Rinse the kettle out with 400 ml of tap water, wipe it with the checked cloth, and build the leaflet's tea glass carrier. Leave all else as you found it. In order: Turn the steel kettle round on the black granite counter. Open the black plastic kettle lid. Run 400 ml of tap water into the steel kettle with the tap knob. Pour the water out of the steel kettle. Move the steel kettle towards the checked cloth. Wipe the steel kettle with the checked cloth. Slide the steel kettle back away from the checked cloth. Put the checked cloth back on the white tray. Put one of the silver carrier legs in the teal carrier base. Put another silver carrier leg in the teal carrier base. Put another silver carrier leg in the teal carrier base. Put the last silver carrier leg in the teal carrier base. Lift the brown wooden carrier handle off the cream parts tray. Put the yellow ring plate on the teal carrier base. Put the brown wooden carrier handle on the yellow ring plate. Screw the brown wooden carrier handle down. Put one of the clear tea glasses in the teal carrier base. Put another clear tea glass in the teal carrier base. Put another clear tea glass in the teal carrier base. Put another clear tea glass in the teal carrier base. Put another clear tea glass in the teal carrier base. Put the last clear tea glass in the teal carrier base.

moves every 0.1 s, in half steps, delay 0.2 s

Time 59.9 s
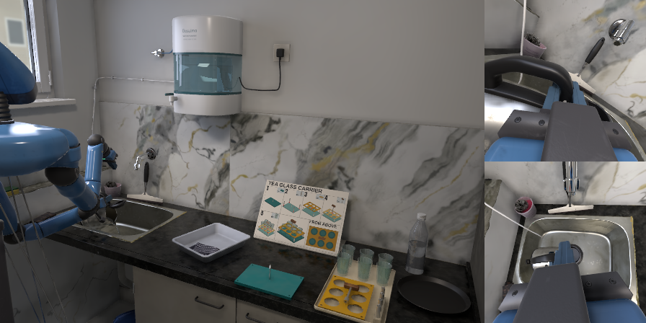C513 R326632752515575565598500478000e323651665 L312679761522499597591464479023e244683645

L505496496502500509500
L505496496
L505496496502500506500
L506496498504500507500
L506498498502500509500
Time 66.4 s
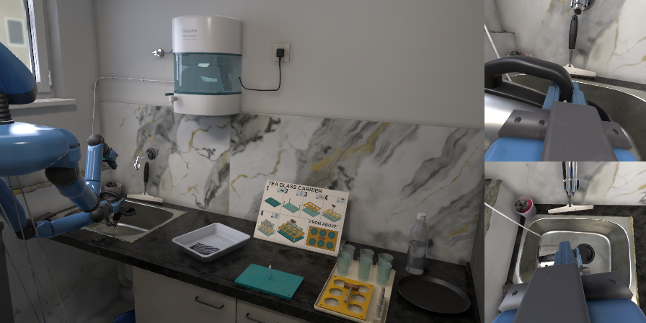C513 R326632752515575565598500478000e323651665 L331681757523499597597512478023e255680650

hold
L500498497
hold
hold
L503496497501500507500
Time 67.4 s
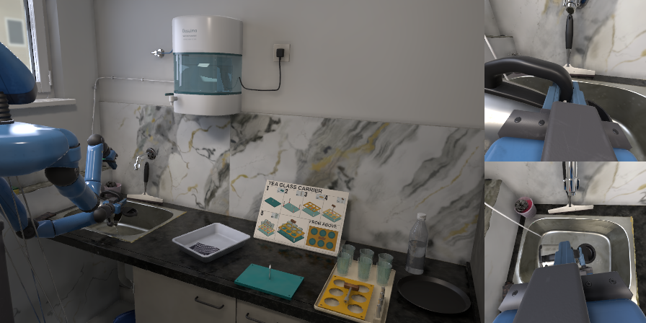C513 R326632752515575565598500478000e323651665 L334681756522499597596518478023e257679650

L510496497502500509500
L512496495502500511500
L515498495503500513500
L517496496505502515500
L520496493504502517500
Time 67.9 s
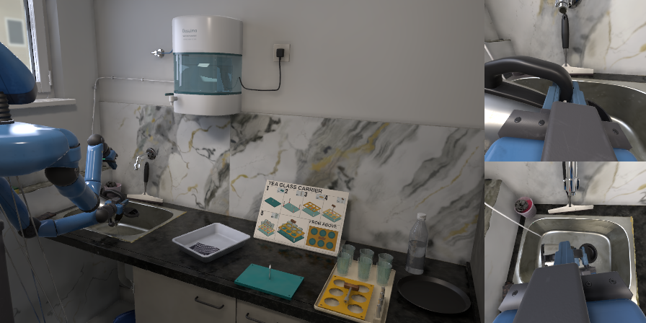C513 R326632752515575565598500478000e323651665 L337681755522500598595524479023e259678651

L523496493503500519500
L523496493504500520500
L522498495504500520500
L519498494506500519500
L517496496504500517500
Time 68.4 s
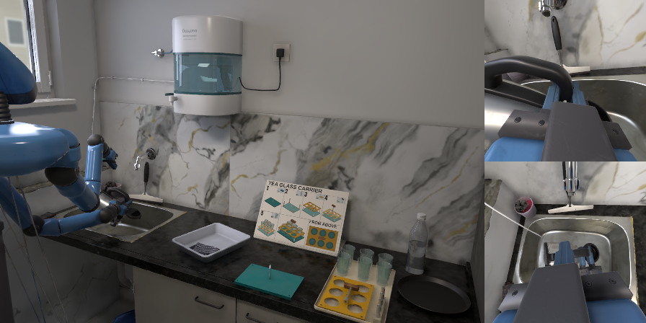C513 R326632752515575565597500478000e323651665 L343681754523500597590537479023e263677652

L515498495503500516500
L510496497503500513500
L507496496503500510500
L506496498502500509500
hold
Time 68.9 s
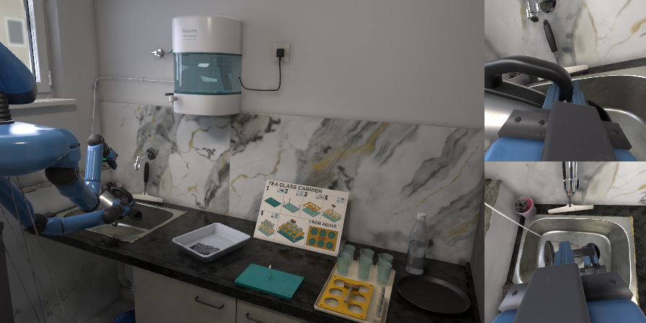C513 R326632752515575565598500478000e323651665 L347681753523499597586548480023e266675653

hold
hold
hold
hold
hold
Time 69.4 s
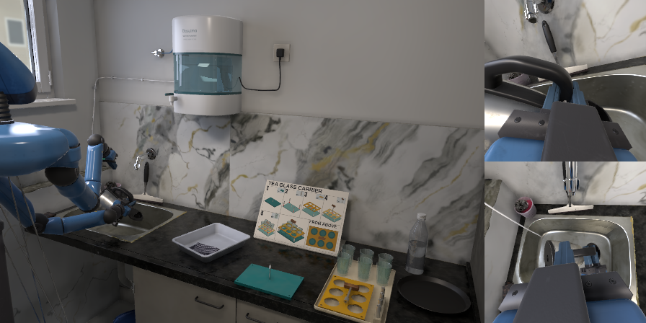C513 R326632752515575565598500478000e323651665 L348681753523500597585549480023e267674653

hold
L484488500499500493500
L470480505496500480500
L464476507495500475500
L463474506496500477500
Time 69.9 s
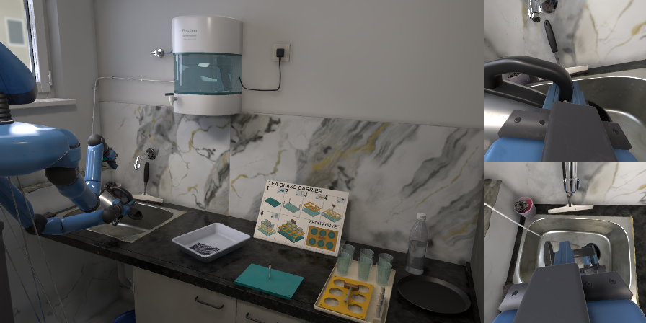C513 R327632752515575565598500478000e323651665 L345680753523500597588543480023e266675653

L464474504498500476500
L466476506496498474500
L466476506495500475500
L467478505495500473500
L480484504491500452500
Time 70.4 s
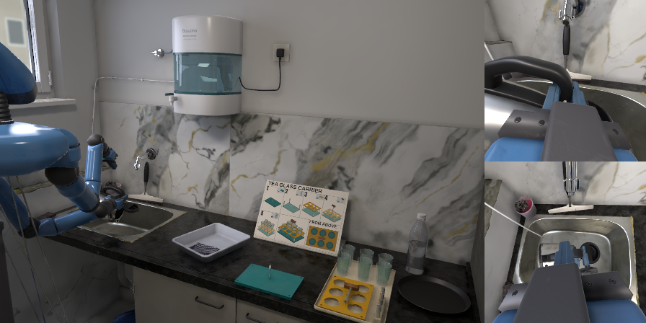C513 R326632752515575565598500478000e323651665 L336674755522499597596514478023e259678651

L494492500485500434500
L499496498483500425500
L502496499485500424500
L500496500485500424500
L499496498483500422500
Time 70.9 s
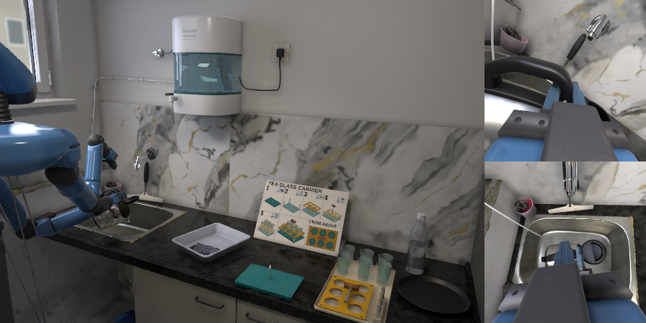C513 R326632752515575565598500478000e323651665 L332671756523500597586453480023e256680650

L499496498482500421500
R499502498 L500496497482500421500
R506522498 L499496498482500421500
R512542495 L499498498483500425500
R513552494 L499498498491500455500
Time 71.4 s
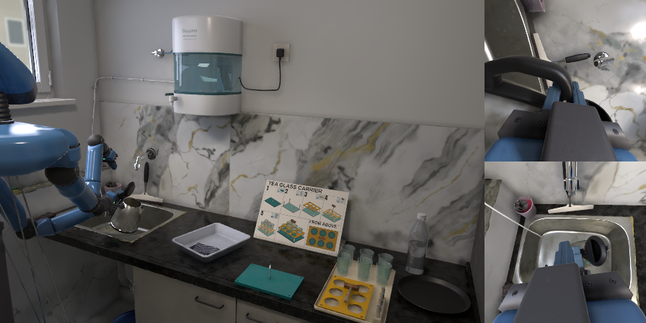C513 R326633752515574565598500478000e323652665 L332671756523499597526404493023e256680650

R513552494503500500500 L500496497498500486500
R513552494 L499496498
R516548494
R529526491500502500500
R542504488
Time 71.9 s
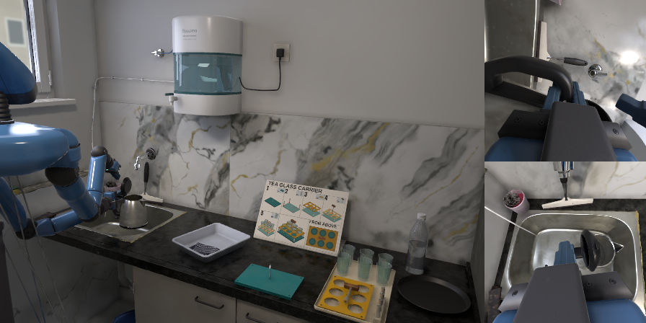C513 R331648751515574566597500478000e326660657 L332671756523499597499400499023e256680650

R548496488
R549500487
R549506487
R542510488
R525506492
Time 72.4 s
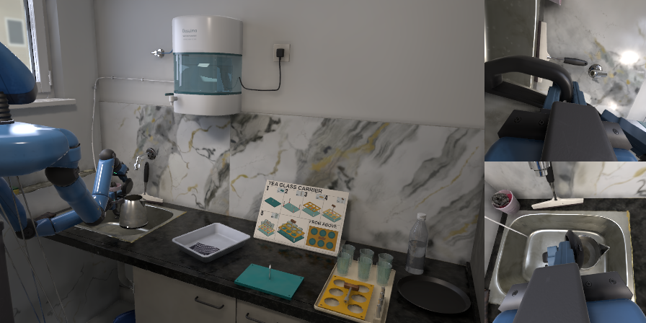C513 R344651748515574565597500477000e333664653 L332671756523499597499400499023e256680650

hold
hold
R499498498
hold
hold
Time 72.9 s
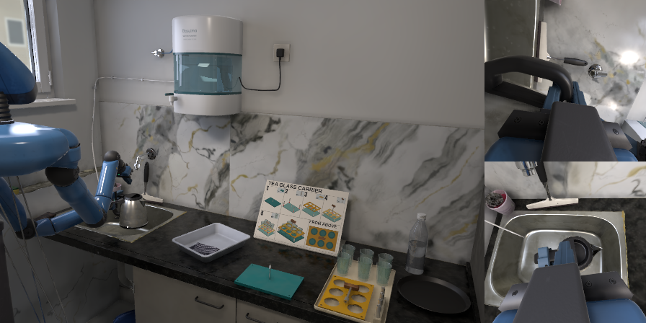C513 R347652747515574565597500477000e335665652 L332671756523499597499400499023e256680650

hold
hold
R500500500
hold
hold
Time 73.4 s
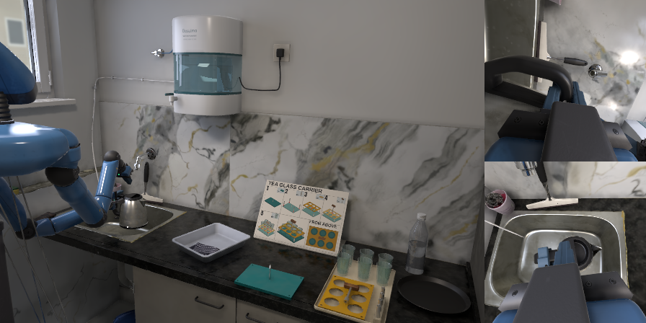C513 R348652747515574565597500477000e335665652 L332671756523499597499400499023e256680650

hold
R538496480 L499488498
R577492460 L499480498
R590492452 L502478499
R589492453 L499478496500502497500
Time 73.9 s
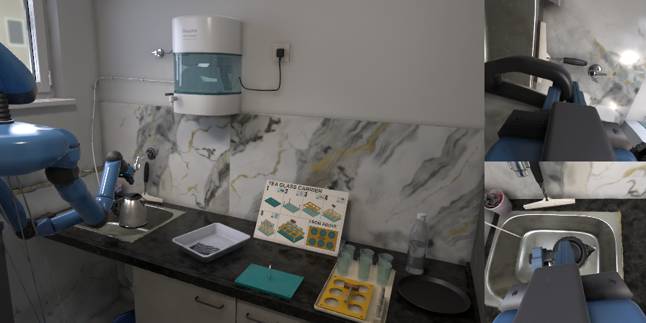C513 R353651745516574565597500477000e336665652 L332670756523499597499400499023e256680650

R580498452500498500500 L486472483499514498500
R570504450500496500540 L471466472497526497500
R555510447499494498540 L464460465500532497500
R540520445497492500540 L463458463500532497500
R520532443497490500540 L466464466500530497500
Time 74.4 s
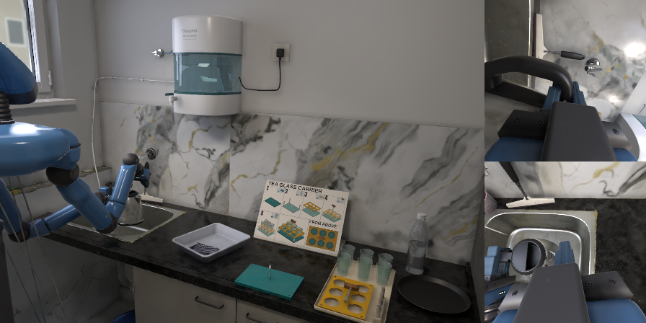C513 R376652731514574566598500479000e349668645 L328664752536501593499400502023e250682647

R503542445497488500540 L470470471502528496500
R491548447497486500535 L471478472502526496500
R484550445496486501500 L471482472500526497500
R481548448496486501500 L470484471500526497500
R487530466497490500500 L469488466500528497500
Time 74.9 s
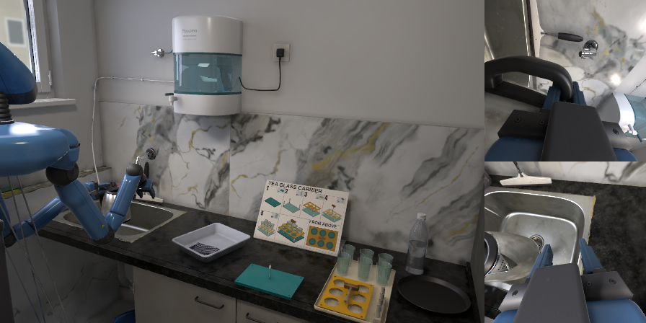C513 R378663716506576565600500491060e350676631 L320657743561502579500400503023e237685639

L466490463500532497500
L464492465500532497500
L463496463499532498500
L463496460499534498500
L465496459499534496500
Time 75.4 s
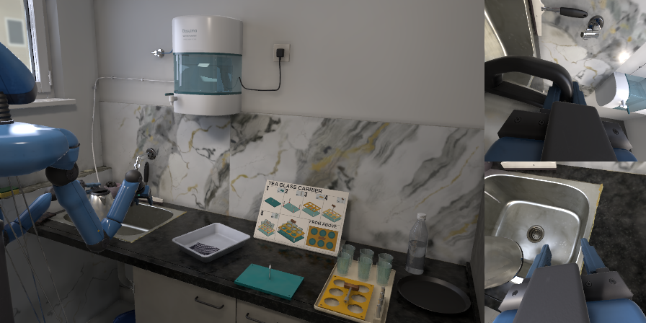C513 R376668710502577564600500497060e347680623 L310655733582502557501400503023e231686634

L465496459499534496500
L465498462497532497500
L476498475499520498500
L492498491
hold
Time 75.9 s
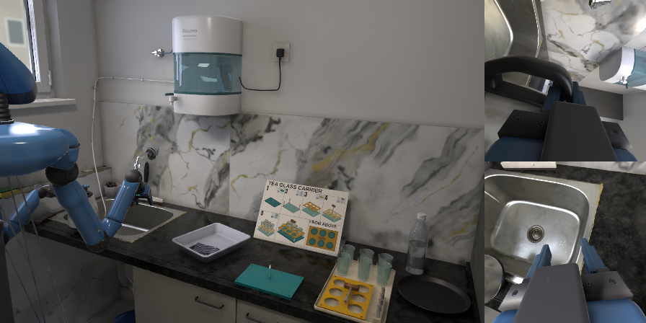C513 R376668710502577564600500496060e347680624 L300655723596502529502400503023e230686634

L502498499495500497500
hold
L499498498496500495500
R499494498 L499494498
R499486498e499488498 L499484498496500498500e500488500
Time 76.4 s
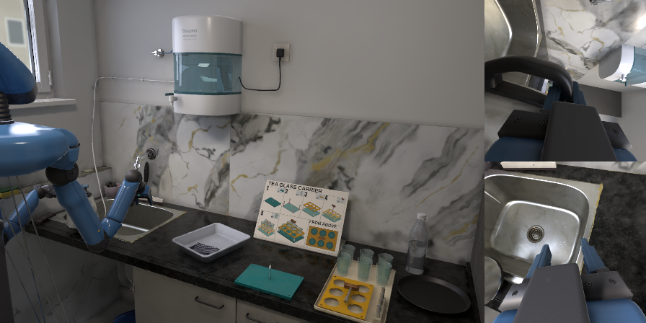C513 R376668710502577564600500496060e347680624 L300655722596500528500400503023e230686634

R500476500e497476497 L499472498e501474502
R502468499e499466496 L500466500e500464500
R500460497e499462498 L502458499e501460502
R499450498e503458503 L500448497e501458504
R499446498e504456507 L499446498e501460504
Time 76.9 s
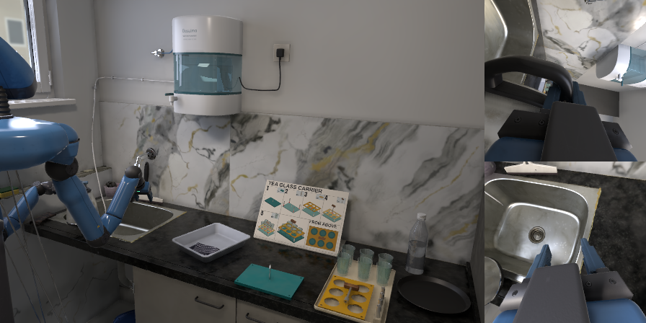C513 R376662710502577564600500496060e347675624 L300649722596500528499400504023e230681634

R499454498e503458503 L499452498e501460504
R500460500e500460500 L500458500e501460502
R500460500e500460500 L500458500497500497500e500460500
R500456500e500460500 L499456498e501460502
R500460497e499460498 L499460498e500460500
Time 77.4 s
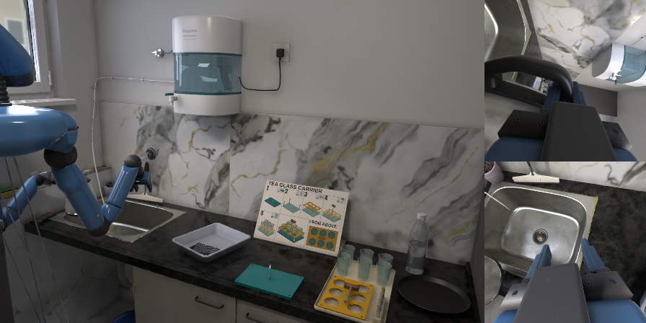C513 R376648710502577564600500496060e348661625 L300634722596500528499400504023e230668634

R500460497e499460498 L499458498e501460502
R499460498e499462498 L500458497e501460502
R500458500e500460500 L500456497e500460503
R500460500e499460498 L500458500e501460502
R499460498e499460498 L500458500e500460503
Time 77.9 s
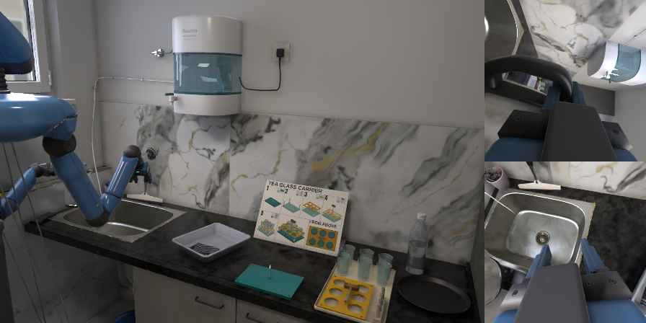C513 R376638710502577564600500496060e348652625 L300624722596500528498400504023e230659634

R499458498e500460500 L499456498e500460503
R500460497e499462498 L499460498e500460500
R502458499e500460500 L499458498e500460503
R500460500e500460500 L500458497e501460502
R499460498e499460498 L502456499e500460503
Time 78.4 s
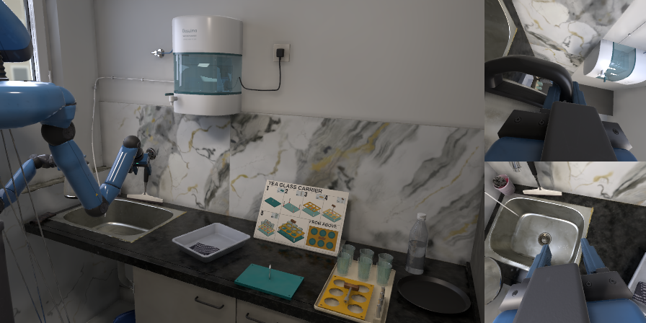C513 R376627710502577564600500496060e348640625 L300613722596500528498400504023e230647634

R499460498e499462498 L500458500e501460502
R499460498e499462498 L499460498e501460502
R500460500e499462498 L499460498e500460500
R502464499e499462496 L499462498e500460500
R500470497e495464491 L500468497e500460497
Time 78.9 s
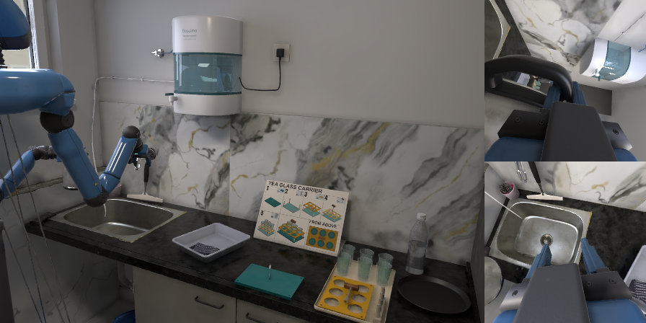C513 R376615710502577564600500496060e348629625 L300602722596500528498400504023e230636634

R499480498e496476493 L500478497e500472497
Re497490497 Le500488500
hold
hold
hold
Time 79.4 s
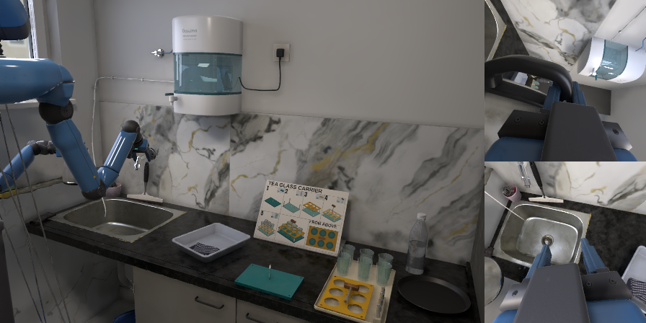C513 R376610710502577564600500496060e347622623 L300597722596500528498400504023e230628633

hold
hold
B500497497
B500489491
R503498497 B500479484
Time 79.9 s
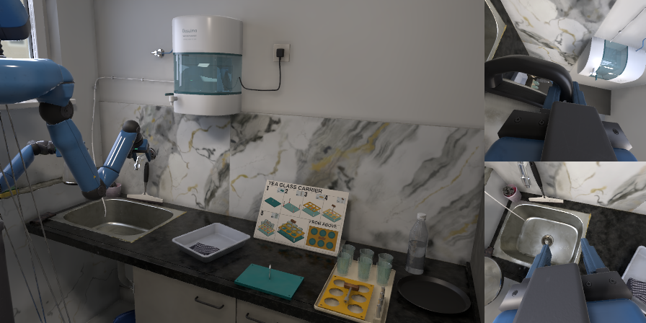C513 R376610710503577564600500496060e347622623 L300597722596500528498400504023e230628633

B499470477
B499462470
B499456464
B499451461
B498447458
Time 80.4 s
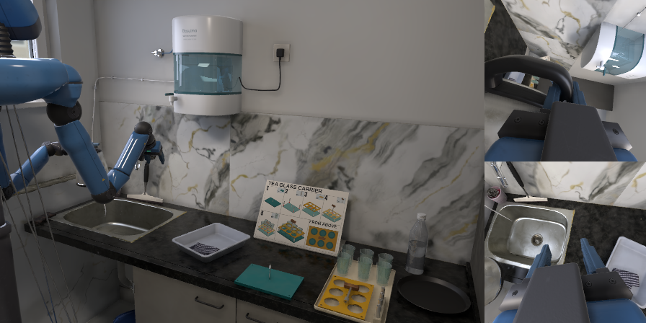C513 R400610696508577563599500488060e361622613 L325597714598500520499400504023e245628632

B498445456
B498445455
B498447457
B498449459
B498453462
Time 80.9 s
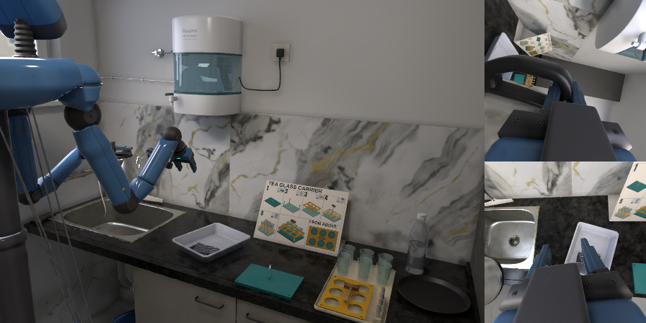C513 R443610661518577561596500471060e391622587 L373597692600500503500400505023e279628624

B499459467
B499466472
B499474479
B500483486
hold
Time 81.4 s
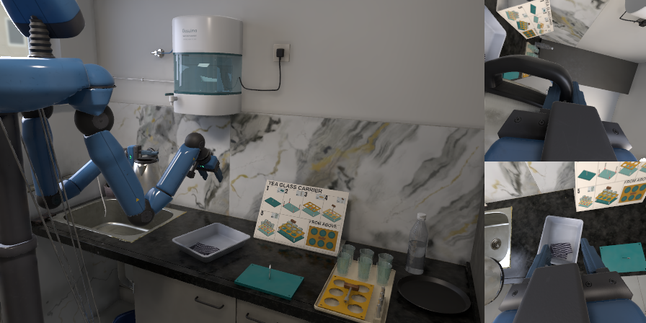C513 R472610628526577559591500459060e411622561 L406597668600500490500400504023e305628613

hold
hold
hold
hold
hold
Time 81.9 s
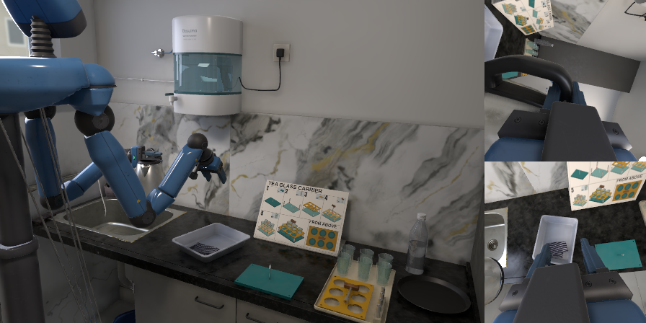C513 R474610625527577558591500458060e414622556 L409597666599500488500400505023e310628611

hold
hold
hold
hold
R498534523492504509500 L488538508
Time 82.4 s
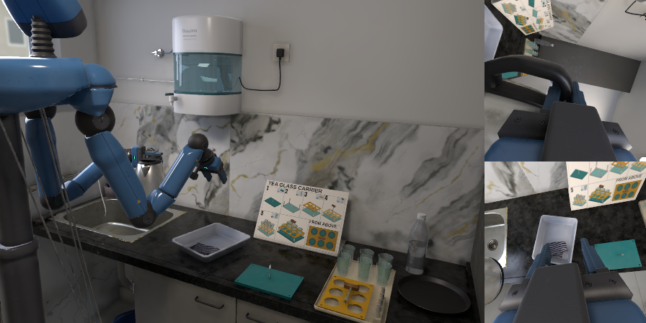C513 R475610625527577558591500458060e415622556 L410597665599500488500400504023e310628611

R502570543487508519500 L484578512
R501584547484508521500 L480594514
R495584544483508520500 L482594516
R488584542482508518500 L482594516
R482584537480506517500 L479592515
